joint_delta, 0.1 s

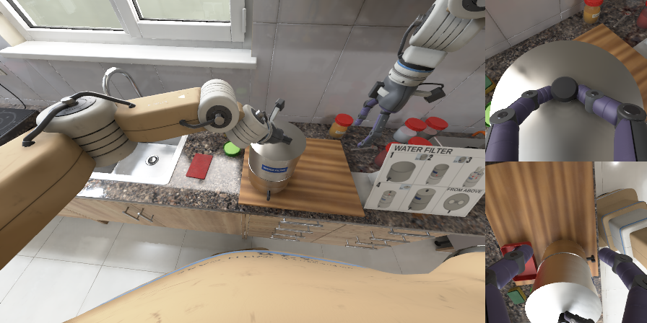R joints 137 45 -130 104 -79 29 -16, 373 -375 390, 0 0 -100, -91 41 0, 74, tips 0 -46 146, 0 45 147. L joints 83 -10 -87 79 -49 -36 -156, 454 -174 325, 52 -54 -66, -72 -69 0, 20, tips 0 17 144, 0 -19 145. Torso joints 708. Base. Head -7 54. Camera 87 -11 708, 58 -7 -81, -12 -99 0

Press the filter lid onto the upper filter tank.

R501500501501499501501500t500500500i500500500 L503497504497490505504501t500502500i500498500 B500500500
